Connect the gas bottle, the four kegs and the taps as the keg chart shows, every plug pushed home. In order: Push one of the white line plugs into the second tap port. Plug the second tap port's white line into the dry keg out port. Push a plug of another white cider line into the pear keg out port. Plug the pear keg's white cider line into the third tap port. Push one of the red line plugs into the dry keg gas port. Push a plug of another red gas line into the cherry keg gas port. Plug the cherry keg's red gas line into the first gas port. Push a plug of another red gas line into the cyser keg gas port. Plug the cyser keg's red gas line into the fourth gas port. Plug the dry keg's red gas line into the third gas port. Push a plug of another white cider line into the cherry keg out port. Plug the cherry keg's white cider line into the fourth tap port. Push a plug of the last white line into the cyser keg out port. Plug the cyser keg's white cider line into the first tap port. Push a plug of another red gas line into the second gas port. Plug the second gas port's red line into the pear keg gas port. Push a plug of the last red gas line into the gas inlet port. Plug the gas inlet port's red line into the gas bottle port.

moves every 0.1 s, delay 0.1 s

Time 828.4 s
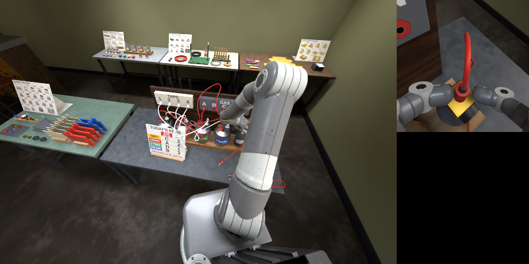C551 R585678409563568537558491419020t500477658i530623659m500521660r470621660e552549329

Rt500499500m500495500
Rt500501499i500502498m500496498
Rt500507496i500499501m500487493r500495504
Rt500513493i500495504m500481488r500493506
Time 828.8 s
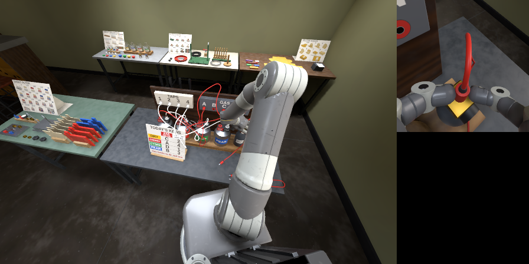C551 R585678409563568537558491419014t500479658i530622659m500516661r470624657e552549329

Rt500514492i500492506m500479487r500493506
Rt500516492i500491507m500479488r500492506
R500498499i500492506r500492506
R500497499i500492505r500492506
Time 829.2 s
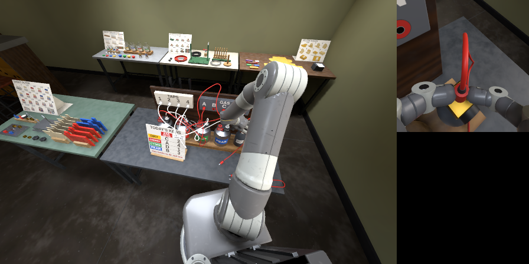C551 R585678409563568538558491419011t500480658i530615665m500514659r470617664e552549329

R501493499t500515491i500493504r500492505
R501488499i500494503r500492505
R500484499i500493504r500493504
R500483499i500492504r500493504
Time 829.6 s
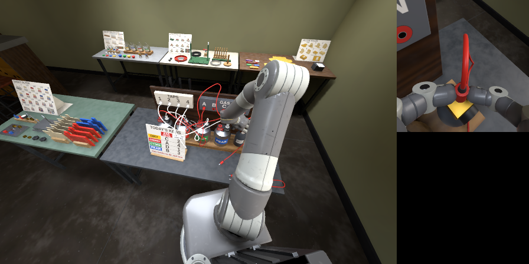C551 R585676409563568538558491419011t500481658i530606671m500514660r470607670e551548327

R500484501e501491489
R500487500i500495502r500495502
R500492500i500496502r500496502
hold
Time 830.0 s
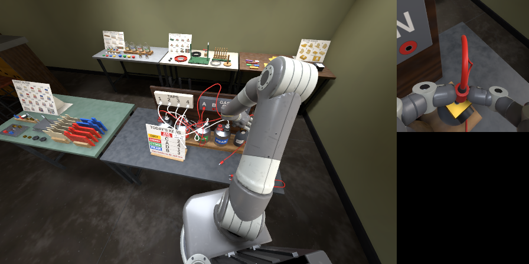C551 R585669409563568538558491419011t500481658i530597675m500514660r470599675e551544322

Rr500496502
hold
R500498499500499500500
R497491497502496502500
